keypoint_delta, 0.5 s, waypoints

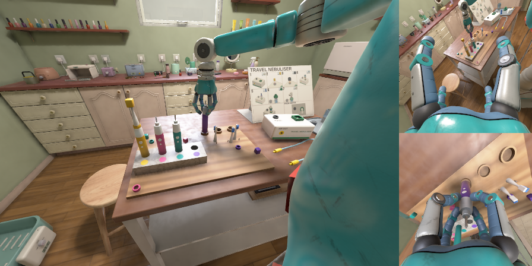R 24 225 515, 0 100 0, 38 0 -93, 27, tips 0 -20 123, 20 0 123, 0 21 123, -22 0 123. L -356 -70 -8, 49 40 78, 86 -40 -33, 126, tips 0 73 123, 73 0 123, 0 -73 123, -73 0 123. Base. Head -49 33. Camera 349, 0 55 84, 100 0 0

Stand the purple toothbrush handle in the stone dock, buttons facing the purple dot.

R500500500509501479493501519t500511497i487500496m500487496r512500497 L500500500 B500500500 E501500
